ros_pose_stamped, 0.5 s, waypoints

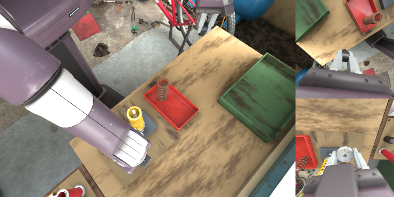R 549 -151 168, 0 -1 -100, 1 -100 1, 52. L 495 321 297, -1 0 -100, -85 -53 1, 20. Base. Camera 620 -158 721, -27 31 -91, 81 59 -4
right_pose: {position: {x: 0.5493, y: -0.1509, z: 0.1682}, orientation: {x: 1.000, y: 0.003, z: 0.000, w: 0.003}}
right_gripper: {position: 0.0515}
left_pose: {position: {x: 0.4951, y: 0.3213, z: 0.2968}, orientation: {x: 0.876, y: -0.483, z: -0.003, w: 0.004}}
left_gripper: {position: 0.0199}
base: {forward: 0.0000, left: 0.0000, turn_left: 0.000}

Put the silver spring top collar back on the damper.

right_pose: {position: {x: 0.5118, y: -0.1055, z: 0.2745}, orientation: {x: 1.000, y: 0.002, z: -0.005, w: 0.003}}
right_gripper: {position: 0.0417}
left_pose: {position: {x: 0.4953, y: 0.3212, z: 0.2973}, orientation: {x: 0.876, y: -0.483, z: -0.003, w: 0.003}}
left_gripper: {position: 0.0004}
base: {forward: 0.0000, left: -0.0001, turn_left: 0.000}
